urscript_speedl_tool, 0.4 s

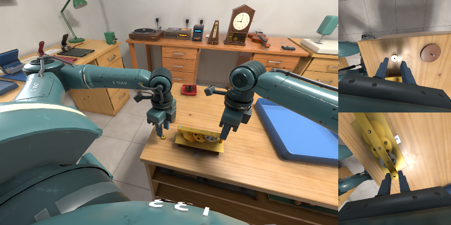R 187 362 300, 0 100 -1, 48 1 88, 21. L -23 400 348, 0 100 -1, 53 1 85, 34. Base. Head 38 42. Camera 448, 0 67 75, 100 0 0

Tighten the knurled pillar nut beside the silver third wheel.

speedl(in_tool([-0.001, 0.000, 0.001, 0.00, 0.01, -0.29]), a=5) # right
rq_move(184) # right
speedl(in_tool([0.000, 0.000, 0.000, 0.00, 0.00, 0.00]), a=5) # left
rq_move(177) # left
set_base([0.000, 0.000, 0.000])
set_head([0.00, 0.00])
